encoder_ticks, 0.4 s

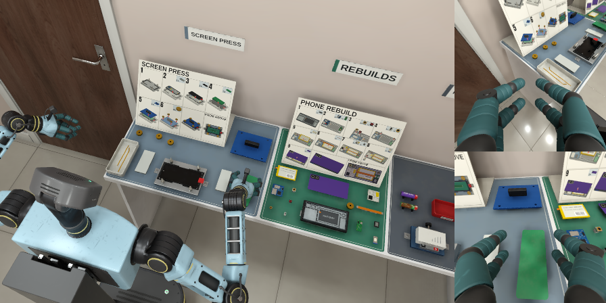R joints -19 49 19 127 -143 62 -67, 496 -396 79, 76 -6 -64, -7 -100 0, 72, tips 19 -44 131, 19 44 131, -19 44 131, -19 -45 131. L joints -11 66 25 118 -83 67 -118, 478 314 169, 54 -54 -64, -71 -71 0, 15, tips 19 16 131, 19 -16 131, -19 -16 131, -19 16 131. Torso joints 674. Base. Camera -231 -473 1399, 53 12 -84, 27 -96 3
1830,2606,2267,3495,418,2750,1290,72,19,-44,131,19,44,131,-19,44,131,-19,-45,131,1923,2800,2329,3386,1104,2806,702,15,19,16,131,19,-16,131,-19,-16,131,-19,16,131,674,0,0,2048

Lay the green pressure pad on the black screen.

1838,2592,2249,3492,368,2757,1323,72,19,-44,131,19,44,131,-19,44,131,-19,-45,131,1923,2799,2329,3386,1103,2806,702,15,19,16,131,19,-16,131,-19,-16,131,-19,16,132,674,0,0,2048
